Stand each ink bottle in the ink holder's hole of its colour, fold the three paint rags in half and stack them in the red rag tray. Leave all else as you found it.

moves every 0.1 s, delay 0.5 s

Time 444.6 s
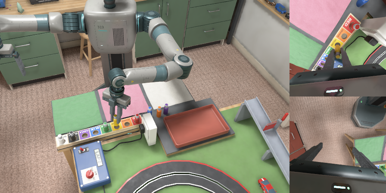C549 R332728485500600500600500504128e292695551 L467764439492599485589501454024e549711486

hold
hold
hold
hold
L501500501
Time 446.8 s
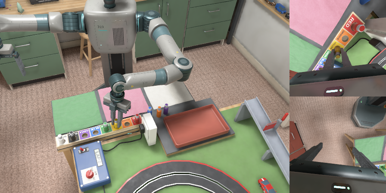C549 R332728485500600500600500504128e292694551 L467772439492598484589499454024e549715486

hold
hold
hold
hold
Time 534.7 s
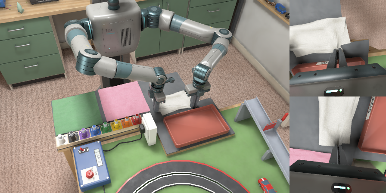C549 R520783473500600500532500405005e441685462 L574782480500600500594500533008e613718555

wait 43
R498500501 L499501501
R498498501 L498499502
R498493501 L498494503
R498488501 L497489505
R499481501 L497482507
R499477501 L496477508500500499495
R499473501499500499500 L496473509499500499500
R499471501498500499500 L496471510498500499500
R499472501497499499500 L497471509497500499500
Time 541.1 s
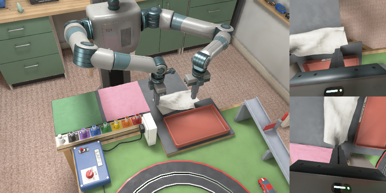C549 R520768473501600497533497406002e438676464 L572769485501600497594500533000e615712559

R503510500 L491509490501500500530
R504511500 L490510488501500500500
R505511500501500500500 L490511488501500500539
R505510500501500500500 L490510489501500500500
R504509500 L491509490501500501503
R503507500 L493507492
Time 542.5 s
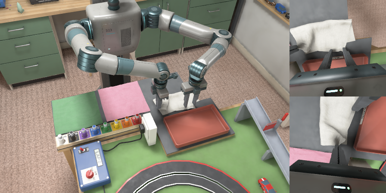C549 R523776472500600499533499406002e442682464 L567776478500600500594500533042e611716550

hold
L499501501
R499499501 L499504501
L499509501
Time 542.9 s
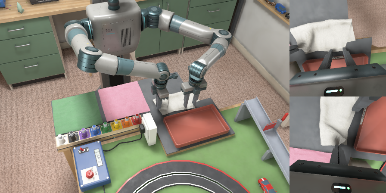C549 R523776473500600500533500406002e442682464 L567776477500600500594500533042e611716550

L499512501501500499500
L499512501
L498510501
L499506501
hold
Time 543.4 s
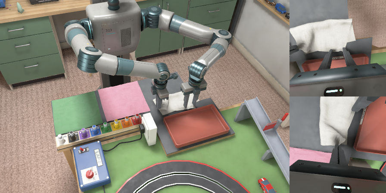C549 R523776472500600500533500406002e442682464 L567777477500600500594500533042e611717550

L499500501
hold
hold
hold
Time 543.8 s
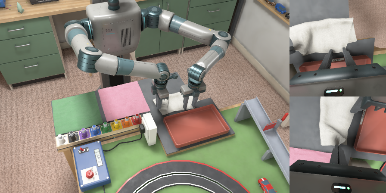C549 R523776472500600500533500406002e442682464 L567781478500600501594499533042e610718550

L499501500
L499502500
L499503500
L499503501
L499503501
L499504501
L499503501
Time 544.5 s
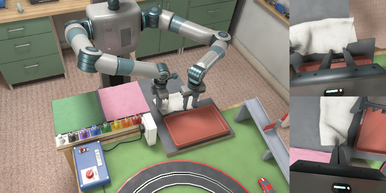C549 R523776472500600500533500406002e442682464 L567781478500600501594499533042e610719550

hold
hold
L499502501500500500490
L499502501500500500490
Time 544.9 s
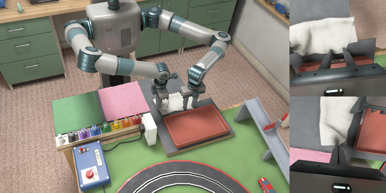C549 R523776473500600500533500406002e442682464 L567782478500600500594500533042e610719550

hold
hold
L499502501500500499493
hold
hold
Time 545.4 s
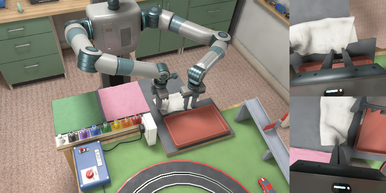C549 R523776473500600500533500406002e442682464 L567782477500600500594500533033e611719550

hold
L499502501500500500491
hold
hold
hold
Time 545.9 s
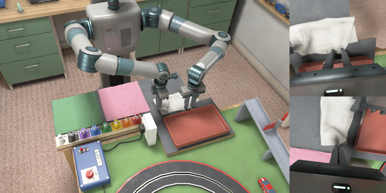C549 R523776473500600500533500406002e442682464 L567782477500600500594500533026e610719550

L500502501500500500492
hold
hold
hold
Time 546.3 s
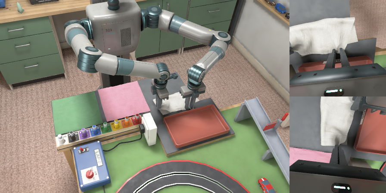C549 R523776473500600500533500406002e442682464 L567782477500600500594500533018e611719550

L499502501500500499496
hold
hold
hold
hold
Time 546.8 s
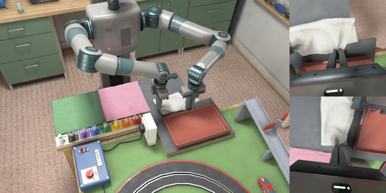C549 R523776473500600500533500406002e442682464 L567782477500600500594500533011e611719550

hold
hold
hold
hold
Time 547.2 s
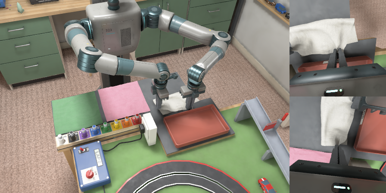C549 R523776473500600500533500406002e442682464 L567782477501600500594500533008e611719550

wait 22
L499503501
hold
L499502501
hold
hold
hold
hold
hold
hold
hold
hold
hold
L499503501
hold
L499502501
hold
hold
hold
hold
hold
hold
hold
hold
hold
L499503501
hold
L499502501
hold
hold
hold
hold
L499500501
L499501501
hold
hold
L499500502
hold
L499499501
L499498501
hold
hold
L499499501501500500495
hold
hold
hold
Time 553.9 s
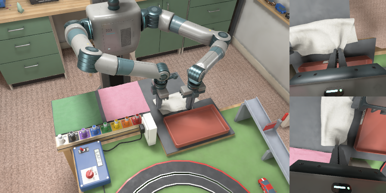C549 R523776472500600500533500406002e442682464 L567782477501600500594500533005e611719550

hold
hold
R499498500 L499498501
R499497500 L499496502
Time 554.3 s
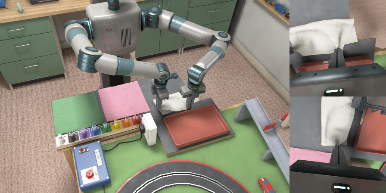C549 R523776473500600500533500406002e442682464 L567782478500600500594499533003e610719550

R499495501 L499492502
R499493501 L499487503
R499490501 L498482504
R498487501 L498478505499500500500
R498483501499500500500 L498474507
R498480501498500499500 L498473509498500499500
R499477501497500499500 L499471510498500499500
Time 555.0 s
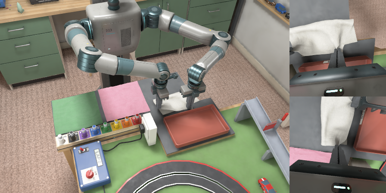C549 R523775473500600500533500406002e442682464 L567780478500600501594499533003e611718550

R499476501496500499500 L499471510497500499500
R499475501496500499500 L500471511497500499500
R498475501497500499500 L500472511497500499500
R498474501497500499500 L500472511497500499500
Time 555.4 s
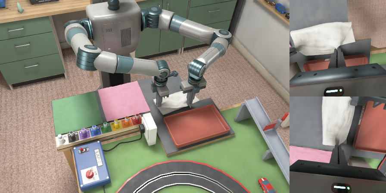C549 R523770473500600500533500406002e441679464 L567773480501600499594500533003e611715551

R498474501497500499500 L499472511497500499500
R498474501497500499500 L499472511497500499500
R499474501496500499500 L499471511497500499500e504484510
R499474501496500498500 L500471510496500499500e503485509
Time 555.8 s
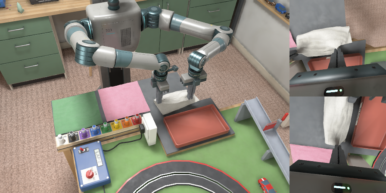C549 R523762473501600495533495406002e440673466 L567763483502600496594500533003e613711555

R499473502496500498500 L500470508496500499500
R499471503495500498500 L500470507496500499500
R499470503495500498500 L500470505495500498500
R499470503494500498500e498479512 L500470504495500498500
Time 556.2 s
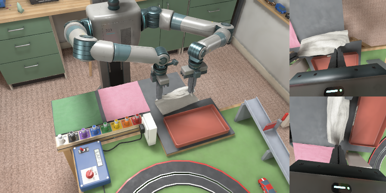C549 R523754473503600492533492406002e438668468 L567755487503600492594500533003e614707558

R500470502494500498500e498479512 L500470503494500497500
R500470503494500498500 L500470503494500498500
R500469503494500498500 L501469503494500498500
R500469503494500498500 L501469503494500498500
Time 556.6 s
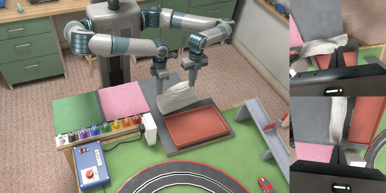C549 R523745473505599487533486406002e437662470 L567745489504599487594500533003e615702561

R500469503494500498500 L500469503495500498500e501481509
R499470503494500498500 L500470503495500497500e500476510
R499470503494500498500 L500469503495500497500e499476509
R499469503494500498500 L500469503494500497500
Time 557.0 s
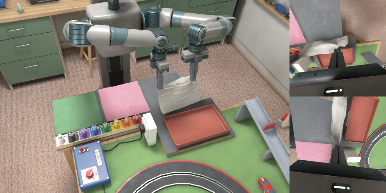C549 R523735474507598480532479408002e435654474 L568736490506598480594500533003e616698563

R500469503494500498500 L500469503494500498500
R500471503494500499500 L500471503494500498500
R500473503495500499500 L500473503495500498500
R499477502495500499500 L500477503496500498500
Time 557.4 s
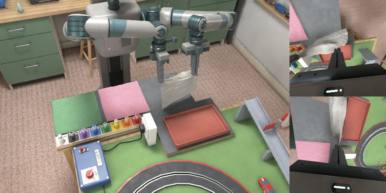C549 R524726475510596474532472409002e434648478 L568726490509596474595500533003e616691566

R499481502 L499481502497500499500
R499486501497500499500 L499486501497500499500
R499491501 L499490501
R499495501
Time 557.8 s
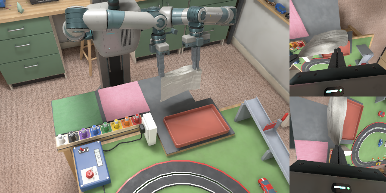C549 R524716476511594468531466411002e433643482 L568716491511594468595500533003e615687568

hold
hold
hold
hold
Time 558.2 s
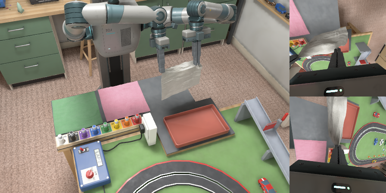C549 R524711476512593465531463412002e433640484 L569711492512593465595500532003e615685568

hold
hold
hold
hold
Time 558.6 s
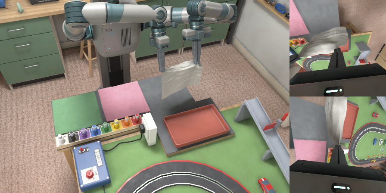C549 R524711476512593465531463413002e433640485 L569711492512593464595500533003e615685568

hold
hold
hold
hold
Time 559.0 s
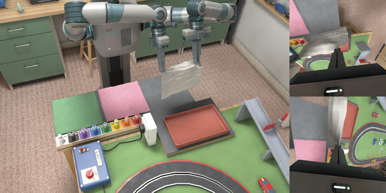C549 R524711476512593465531463413002e433640485 L569711492512593464595500533003e615685568

hold
hold
hold
hold
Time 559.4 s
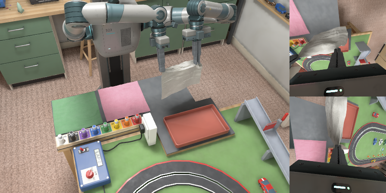C549 R524711476512593465531463413002e433640485 L569711492512593464595500533003e615685568

hold
hold
hold
R499499499 L499499500
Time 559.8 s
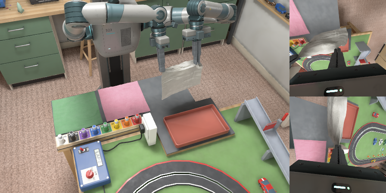C549 R524711476512593465531463413002e433640485 L569711492512593464595500533003e615685568

R499499498 L500499498
R501499495 L501499494
R502499492499501499500 L503499491
R504500488 L505500487499500499500
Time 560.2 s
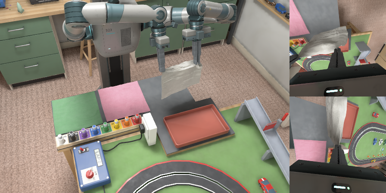C549 R524711476512593465531463413002e433640485 L569711492512593464595500533003e615685568

R505500484e505504498 L506500483
R506500481499500500500 L508501478
R508499478498500500500 L509501475498499499500
R509500475498500499500 L511501472
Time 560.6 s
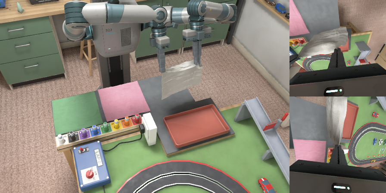C549 R525711475512593465531463413002e433641484 L569711490512593465595500533003e615685568

R510500473498500499500 L512501470
R510500472498500499500 L512501469498500499500e495502487
R511500472498500499500 L512501468e495501487
R511500472498500499500 L512501468498500499500
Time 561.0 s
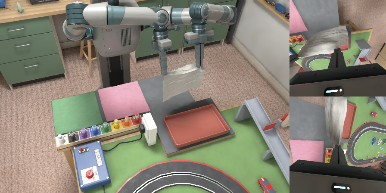C549 R527711469512592464530462413002e434642484 L572712483513592464595500533003e614686565

R511499472498500499500 L512501468498500499500
R510500471498500499500 L512501468
R510500471498500499500 L512501468498500499500
R510500472497500499500 L512501468498500499500
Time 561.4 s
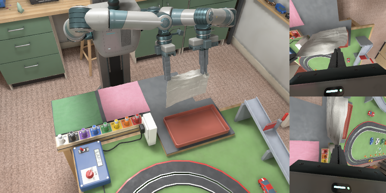C549 R531712460513592462530460413002e437645482 L576712473513592462594500533003e613687560

R510500472 L512501468497500499500
R511500472 L513501469
R511499472498500499500 L513501469
R511500472498500499500 L513502468498499498500
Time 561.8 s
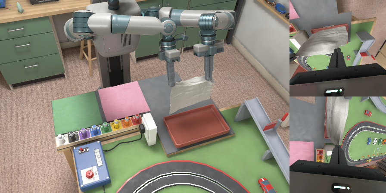C549 R535712450514591461530459414002e441649480 L581713462513591461594500533003e610687555

R510500472497500499500 L512502468e489499483
R509502472 L511503469498499498500
R508503474 L511503471498500499500
R508505476498500499500 L510505474498500499500
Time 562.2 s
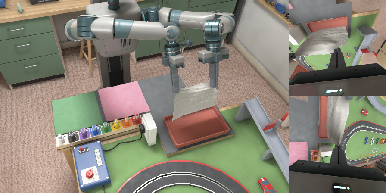C549 R540712441514590460529457415002e445653479 L585714452513590459595501533003e608688550

R507506477 L509508476498500499500
R506508480498500499500 L507508479
R504508482 L505508482498500499500
R503507485 L504507485
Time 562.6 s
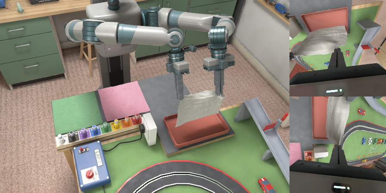C549 R543713432515590458529455415002e450658479 L590715441515590458594500533003e604688544

R502507488 L504507487
R502506491499500500500 L503505490
R501504493 L502504492
R500503495 L501502495
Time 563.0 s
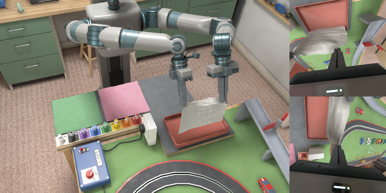C549 R546716424516589457529454416002e454662479 L593718434515589457594500533003e602689539

R499501497499501500500 L500501497
R498500499
hold
hold
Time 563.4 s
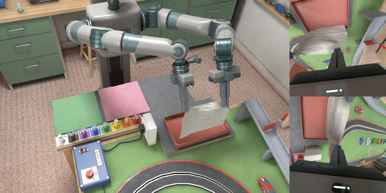C549 R548718421516589456529454416002e456665478 L594721430515589456594500533003e601691537

hold
hold
hold
hold
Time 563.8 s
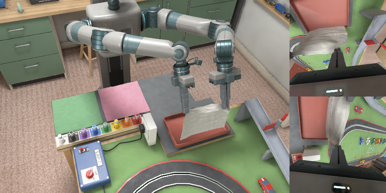C549 R548719420515588456528453416002e457666478 L594721429515589456594500533003e600691536

hold
hold
hold
hold
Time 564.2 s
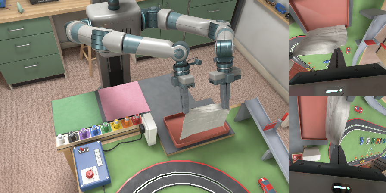C549 R548719420515588456528453416002e457666478 L594721429515589456594500533003e600691536

hold
hold
hold
hold
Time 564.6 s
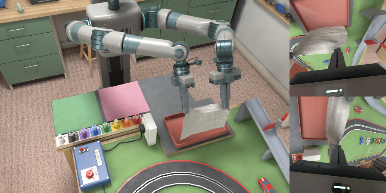C549 R548719420515588456528453416002e457666478 L594721429515589456594500533003e600691536

hold
hold
R498502500 L500502501
R498506500 L500506500
